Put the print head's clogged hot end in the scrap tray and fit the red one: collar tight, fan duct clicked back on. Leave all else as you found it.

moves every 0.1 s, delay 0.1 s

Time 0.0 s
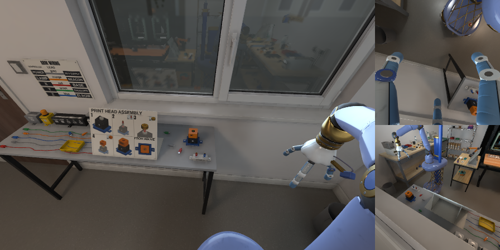C541 R606621329500600500405500532142t500418647i571541647m429541647e558536267

hold
B500502500
B502507500
B504514500
B505521500
B507527500
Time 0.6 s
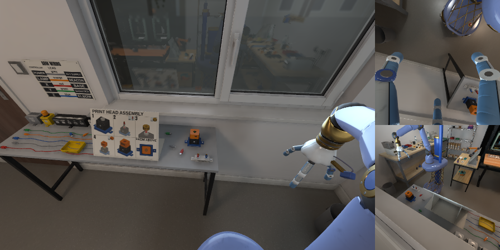C541 R606621329500600500405500532142t500418647i571541647m429541647e559536266

B508534500
B510540500
B511546500
B513551500
B514556500
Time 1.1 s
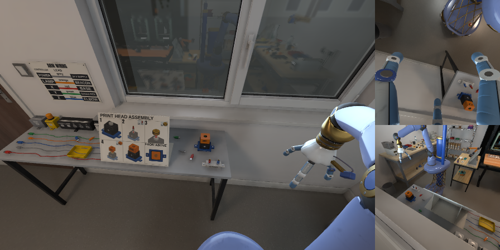C541 R606621329500600500405500532142t500418647i571541647m429541647e561536266

B515559500
B515562500
B516565500
B516566500
B517567500
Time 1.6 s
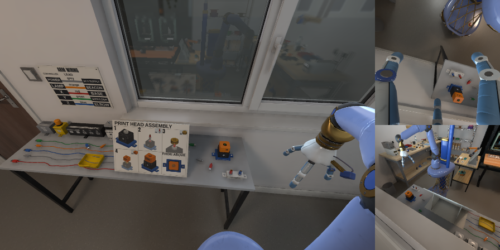C540 R606621329500600500405500532142t500418647i571541647m429541647e561536265

B517567500
B516565500
B516564500
B515562500
B514559500
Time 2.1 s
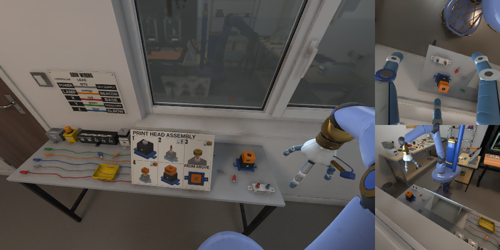C540 R606621329500600500405500532142t500418647i571541647m429541647e561536265

B514554500
B513550500
B511545500
B509539500
B508533500
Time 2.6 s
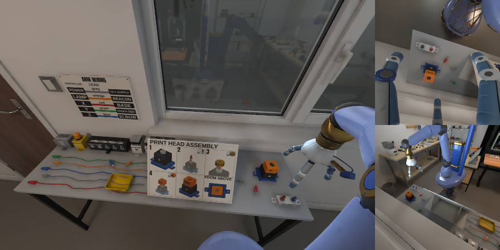C541 R606621329500600499405500532142t500418647i571541647m429541647e561536266

B507527500
B505520500
B503513500
hold
hold
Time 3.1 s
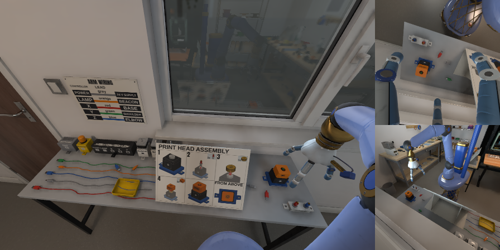C541 R606621329500600500405500532142t500418647i571541647m429541647e559536267

hold
hold
hold
hold
R502501504500513500500t500502500i498499500m502499500
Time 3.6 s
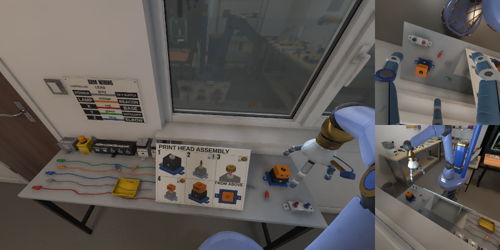C541 R606621329500600500405500532142t500418647i571541647m429541647e558536267

R504503509500528500500t500508500i493496500m507496500
R506506514500542500500t500512500i490494500m510494500
R507507516500551500500t500511500i491495500m509495500
R508507518500555500500t500508500i491495500m509495500
R508507518501556500500t500506500i491495500m509495500
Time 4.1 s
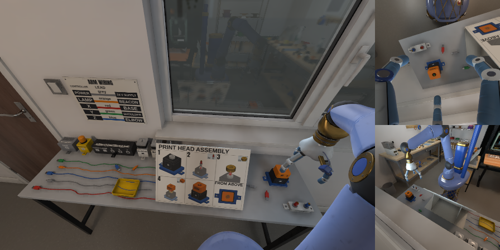C541 R609623335500600499445501584123t500431647i560535647m440535647e561538272

R508507518501556500500t500505500i491495500m509495500
R508508516500556500500t500505500i491495500m509495500
R508509516500556500500t500507500i491495500m509494500
R507510516501556499500t500507500i492495500m508495500
R507511515501556499500t500508500i497498500m503498500
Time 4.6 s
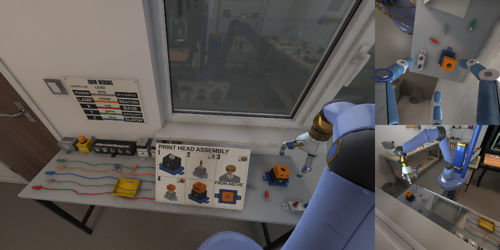C541 R613628344500600499543501590097t500440647i547528647m453527647e564543283

R506512515500556500500t500508500i497498500m503499500
R506513514500556500500t500500499i495497500m505497500
R506514513501556500500t500510499i481489496m520489496
R506515513501556500500t500501500i500500499m500500499
R506516513500556500500t500505500i498499500m502499500
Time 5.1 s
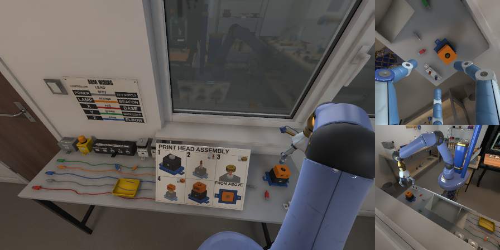C541 R616634352500600500600500509071t500449646i535520646m465520646e564548293

R505517512500556500500t500499500i510506501m490506501
R504518510500556499500
R504520509500556499500
R504521509501555500500
R504521508501553500500
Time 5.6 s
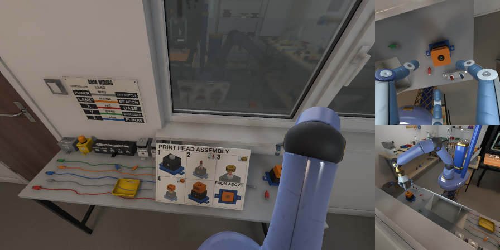C541 R619644357500600499559499419083t500450646i543525646m458525646e563556304

R503521507500550500500
R502517505500539500500
R501511503500526500500
R500505501500513499500
hold
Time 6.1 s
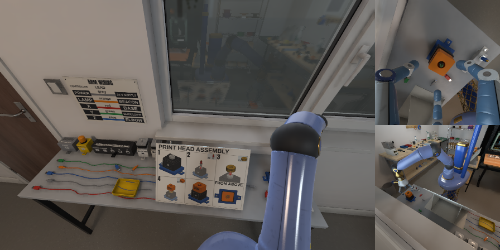C541 R620653360499600500493500400084t500450646i543525646m457525646e561563311

hold
hold
hold
R503511498t500503500i498498500m502498500
R506522496t500505500i493496500m507496500e504510507
R506529496t500502500i498499500m502499500e505513509
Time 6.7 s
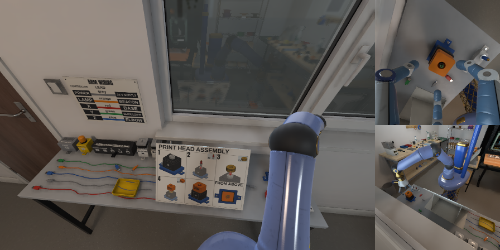C541 R620654360500600500492500400083t500450646i543525646m457525646e561564312

R504529497t500506499i492496499m508495499e505512508
R502525498501501500500t500499500i501501500m498501500e504509507
R501517499
R500509500500500500500
hold
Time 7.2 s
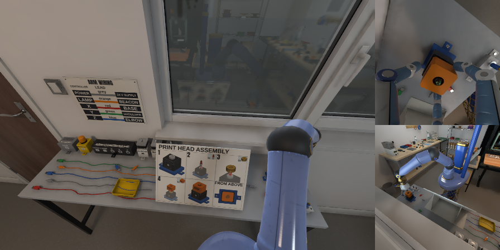C541 R622667359500600500491500400072t500455646i538522646m462522646e563570316

hold
Rt500503500i498498500m502499500
Rt500508500i493496500m507496500
Rt500512500i490494500m510494500
Rt500512500i490494500m510494500
Rt500501500i497498500m503498500
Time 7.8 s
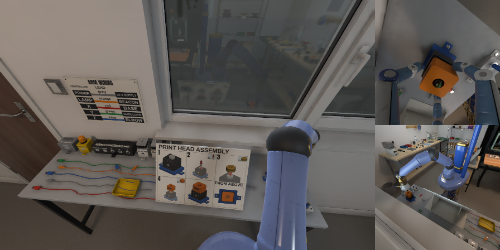C541 R622669359500600500491500400069t500458647i537521646m463522646e563570316

Rt500508497i485492495m516491495
Rt500518492i471484487m530483487
Rt500528488i462479479m540478479
Rt500523490
hold
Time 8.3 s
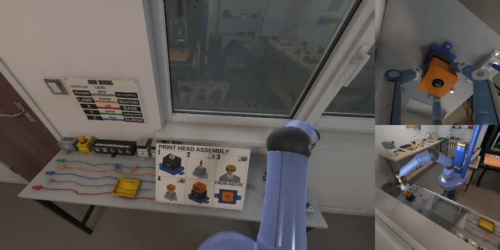C541 R622669359500600500491500400055t500470644i533517646m465518646e563570316

Ri462481480
hold
Rm539481480
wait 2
R500494501
R500488501
R500480500
R500475500
R502468499i462483480
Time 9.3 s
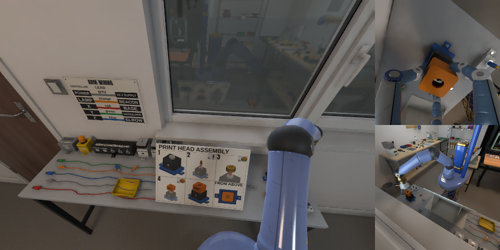C541 R622663359500600500491500400055t500470644i533517646m466518646e563568315

R507465499
R517475497
R528488495
R535498493
R537502493t500521491m540482480
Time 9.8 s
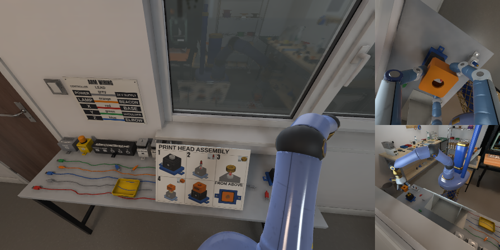C541 R631651357500600500491500400055t500470644i533517646m465518646e566566312

R537507493
R535513493
R527526494
R518539496
R508548499
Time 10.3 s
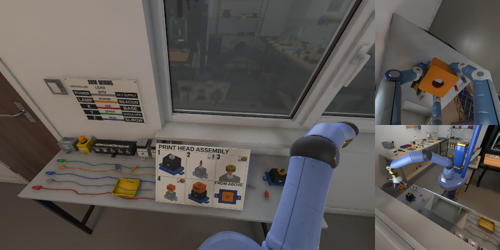C541 R648659354499600499491499400055t500470644i533517646m466518646e580576313

R502551500
R500545500
R500536500i461484480m540483480
R500525499
R499516499
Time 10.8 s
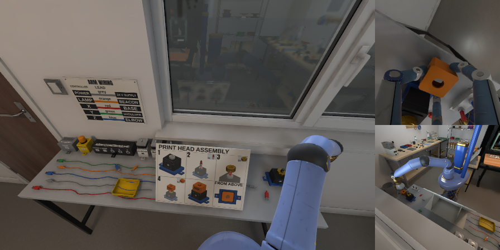C541 R649682354500600499491499400055t500470644i533517646m466518646e584587317

R499508500
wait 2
Rt500511496i478491493m522490493
Rt500499500i499500500m501500500
Ri501500500m499500500
Rt500499500i501501500m499501500
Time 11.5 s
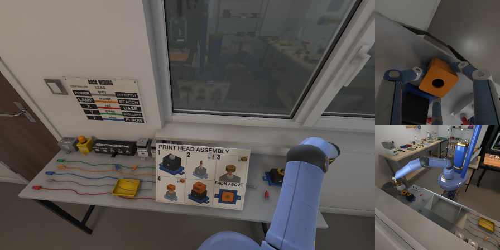C541 R649685354500600499491499400056t500469644i533517646m465518646e585589317

Rt500498500i501501500m499501500
Rt500497500i501501500m499501500
Rt500497500i502501500m498501500
Ri502501500m498501500
Ri501501500m499501500
Rt500496501i500501500m501500500
Rt500494502
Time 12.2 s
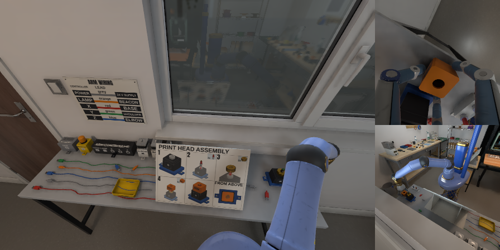C541 R649685354500600500491500400064t500465644i537519646m461520646e585589317

Rt500494502i500501501m502501501
Ri500501501
hold
Rt500499500
R500493500t500495500i503502500m497502500
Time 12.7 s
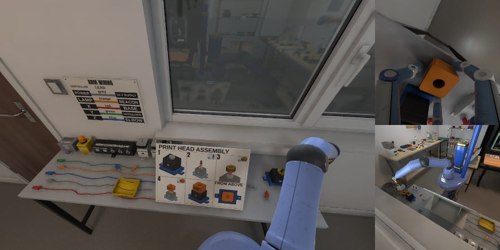C541 R649685354500600500491500400068t500459646i537521647m463521647e585589317

R500480500
R500465500500502500500t500506501i495498500m505497500
R500454499500506500500t500512501i489494500m510494500
R498450500500511500500t500512500
R493453501500514501500t500508498i489494497m511493497
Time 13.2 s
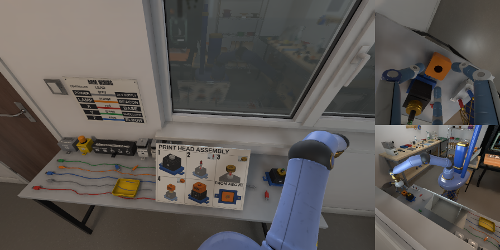C541 R649669354500600500485500401058t500464647i532519647m467519647e583582315

R483464503500518501500t500502500i498499500m502499500
R470478505499522501500m501500500
R458489507499526500500t500499501i502501501
R452496508499528500500
R455503507499527500500e462492506
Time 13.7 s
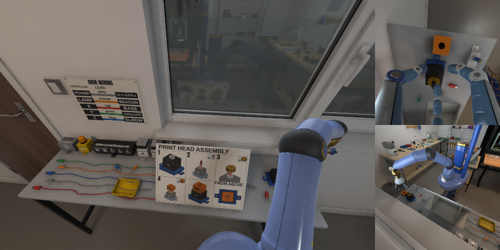C541 R635656356500600501448501414049t500467647i528516647m472516647e571571314

R467512505499523501500e472500507
R480520503500518501500
R492527501500514501500
R497527501500509500500
R500522500
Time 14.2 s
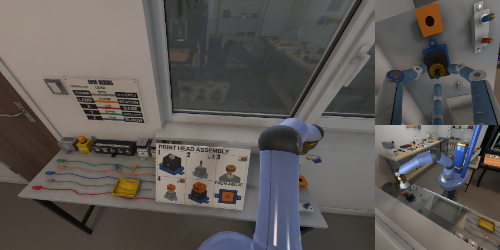C541 R622665358500600500422500438049t500467647i528516646m472516647e558571318

R500513500t500506500i495497500m505497500
R500505500500500500500t500512500i491495500m509494500
Rt500505499i495497499m505497499
Rt500515494i482490492m518489492
Rt500504499i497498499m503498499
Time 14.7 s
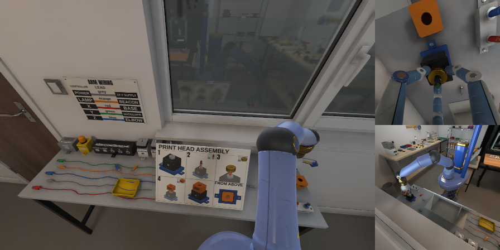C541 R622670358500600500420500439035t500475647i522513647m478513647e559574319

Rt500515495i485491494m516491493
Rt500524489i473484484m528484483
Rt500532482i465480474m536479473
Rt500529483i467481476m534480475
Rt500527485i470482479m532481478
Rt500525486i471483481m530482480
Rt500524487i472484482m529482481
Ri473484483m528483482
Rt500524488
hold
R499497500t500523488
hold
Ri474485484m527483483
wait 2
R500497500500476500500
R500497500500453500500
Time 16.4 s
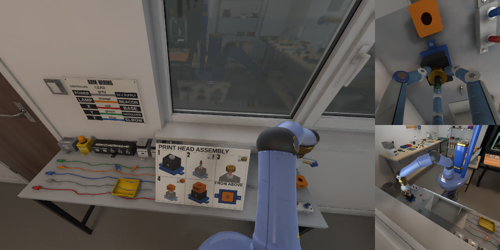C541 R622670358500600500420500439030t500477646i520511645m480512646e559574319

R499497500501442500500
R499497500501442500500
R499497499501442500500
R499497499501442499500
R500497499501442499500
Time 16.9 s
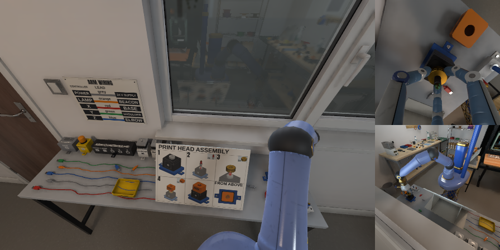C541 R622670358500600500505500400030t500477646i520512645m480512646e564570315

R500497499500442500500
R500497499500442500500
R500497499501442500500
R500496499501442500500
R500497499500442500500
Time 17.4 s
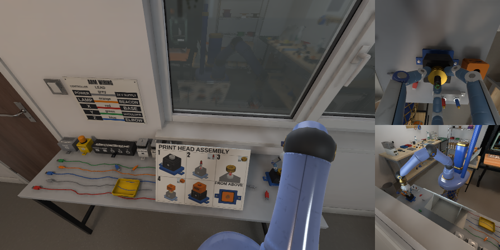C541 R622670358501600500590499456030t500477646i520512645m479512646e571566310

R500497499500442500500
R500496500500442501500
R500496500500442501500
R500496500501442500500
R501496499501442500500
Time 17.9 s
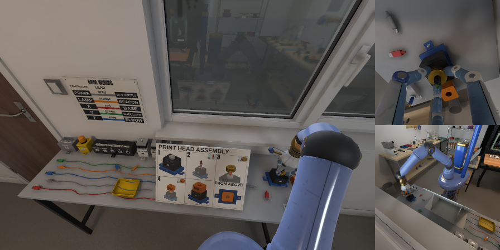C541 R622670358500600500582500558030t500477646i520512645m479512646e578564305

R501496500500443500500
R501496500500442500500
R500496500500442500500
R500496500500442500500
R500496500500442500500
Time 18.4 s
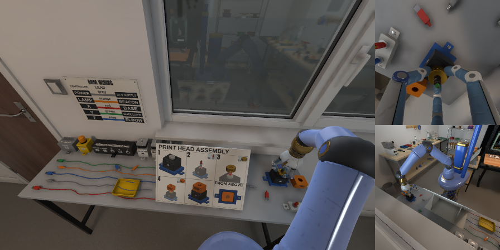C541 R622670358500600500489500599030t500477646i520511646m479512646e585564300

R500496500500442500500
R500496500500442500500
R500496500500442500500
R500496500500442500500
R500496500501442499500
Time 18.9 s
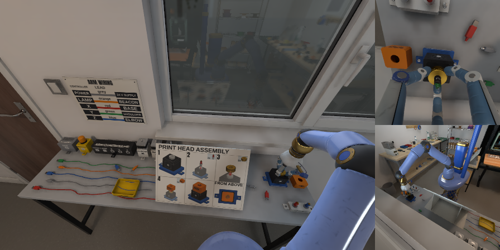C541 R622670358500600500408500539030t500477646i520512646m479512646e592565295

R500496500501442499500
R500496500501442499500
R500496500500442500500i475484485
R499496500500442500500
R499496500501446499500
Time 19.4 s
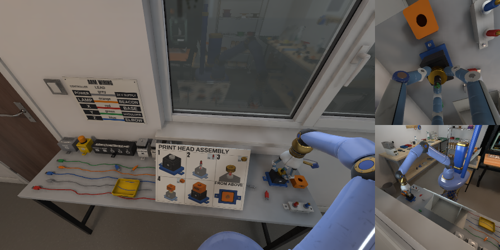C541 R622670358500600500421499438030t500477646i520512646m479512646e599569291

R500496499501466499500
R500496499500487500500
Rt500523488i476486485m527484483
Rt500522489
Rt500517492i481489490m520487489
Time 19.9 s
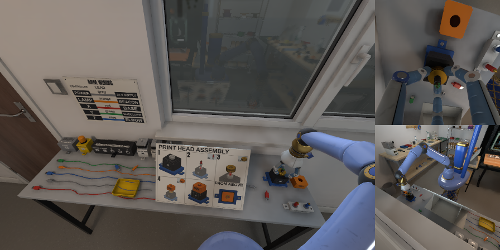C541 R622670358500600499463499407030t500477646i520511646m479512646e602571289

Rt500506498i493496497m507495497
Rt500499500i501500500m499500500
Rt500499500i501501500m499501500
Rt500499500i501501500m499501500
Rt500499499i502501499m499501499
Rt500495499i505503500m496503499
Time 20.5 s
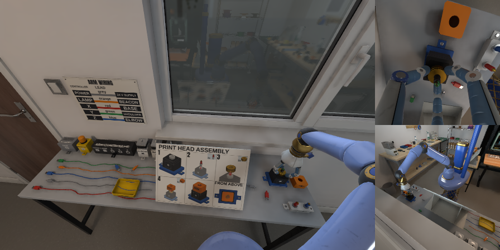C541 R622669358500600500462500407035t500474647i521512646m477513647e602570289

Rt500492499i506503500m495503500
Rt500494500i505503501
hold
R500500500500504500500
R500500500500523500500
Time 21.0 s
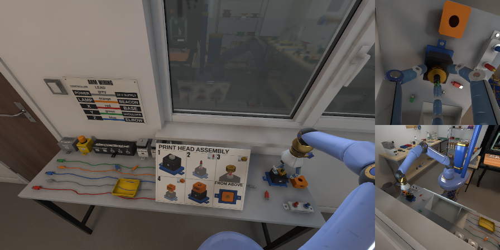C541 R622669358500600500462500407048t500467646i527515646m473516646e602570289

R499500500500545500500
R499499500500556500500
R500499500500558500500
R500500501500558500500
R499500500500558501500
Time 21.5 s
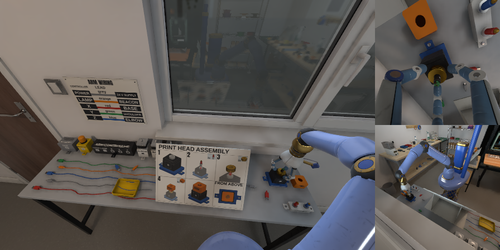C541 R622669358500600500409500459049t500467646i528516647m472516647e597567292

R500499500500558501500
R500499500499558500500
R500500500499557500500
R500500500500557500500
R500500500500558501500
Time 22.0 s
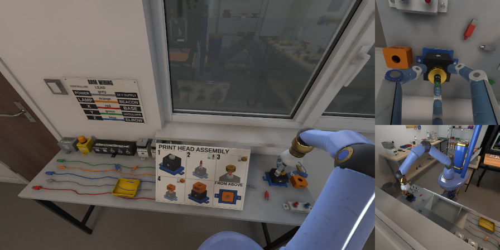C541 R622669358500600500420500560049t500467646i528516647m472516647e590564296

R500500500499558501500
R500500500499558500500
R500500500500557500500
R500500500500558500500
R500500500500558500500
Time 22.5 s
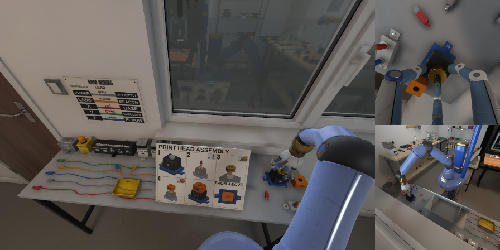C541 R622669358500600500513500599049t500467646i528516647m472516647e583564301

R500500500500558500500
R500500500500557501500
R500500500500558501500
R500500500499558500500
R499500500499558500500
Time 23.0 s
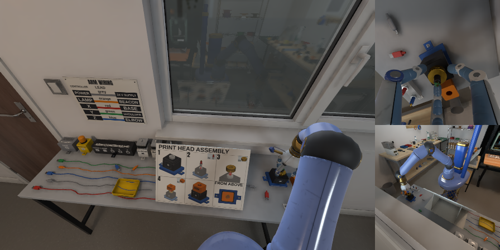C541 R622669358500600500593500537049t500467646i528516647m472516647e576564306

R500500500500557500500
R500500499500557500500
R500500500500558500500
R500500500500558500500
R500499500500557500500
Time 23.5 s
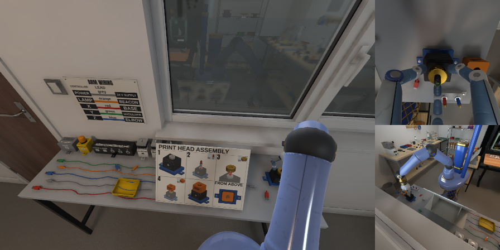C541 R622669358500600500583500445049t500467646i528516647m472516647e570566311

R499500500499557500500
R500500500499558500500t500502500i499500500m501499500
R500500500500558500500t500504499i495497498m505497498
R500500499500558500500t500502500i499499500m501499500
R500500500500558500500t500504499i494497498m506497498
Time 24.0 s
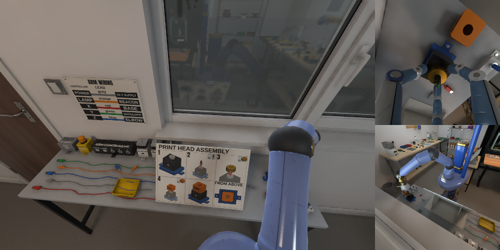C541 R622669358500600500482500402046t500469646i527515646m473515646e563570316

R500500500499554500500t500509497i488493496m512493496
R500500500499534500500t500503501i497499501m502499501
R500500500500513500500t500502501i503502502m496502502
Rt500503499i494497498m506495498
Rt500516493i478487488m522487488
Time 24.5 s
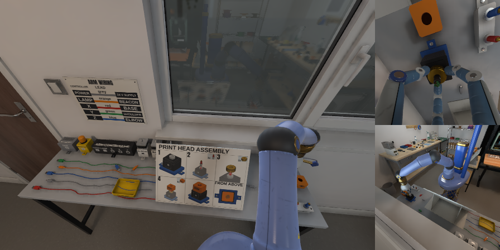C541 R622669358500600500420500439036t500474646i522513646m477514646e559573319

Rt500528485i464479475m536479475
R500499500500496500500t500528485i465480475m535480475
R500499500500476500500
R500500500500455500500
R500500500500444500500m535482475
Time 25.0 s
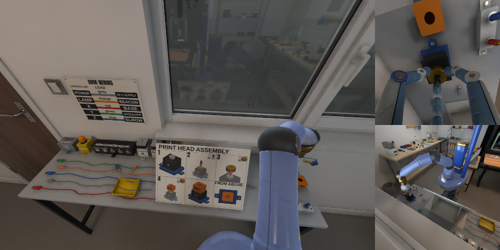C541 R622669358500600500430500429030t500477645i519511645m479511645e560572318

R500500500500442500500
R500500500501442500500
R500500500501442500500
R500500500500442500500i467479475m536484475
R500500500500442500500
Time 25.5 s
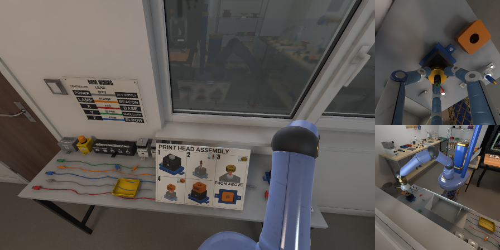C541 R622669358500600500526500403029t500477645i519512645m479509645e566568314

R500500500500442501500
R500500500500442501500
R500500500500442500500
R500500500500442500500m536485475
R500500500500442500500
